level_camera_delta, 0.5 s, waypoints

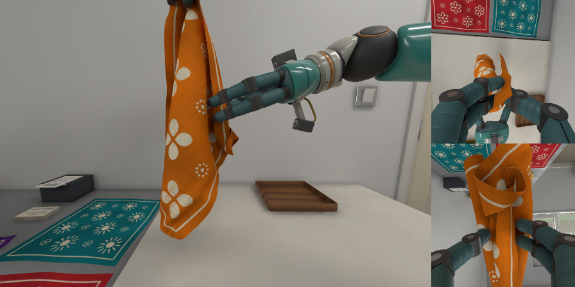R 9 -21 253, -94 34 -1, 1 0 -100, 31, tips 0 -24 146, 12 24 147, -12 24 147. L -50 -181 249, -14 97 22, 2 -22 98, 0, tips 0 4 143, 12 -6 145, -12 -6 145. Base. Head 0 8. Camera 1084, 0 14 99, 100 0 0

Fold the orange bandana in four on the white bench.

R497500500500500500490t500504499i500495499m500496499 L500500500t500490495i500509496m500508496 B500500500
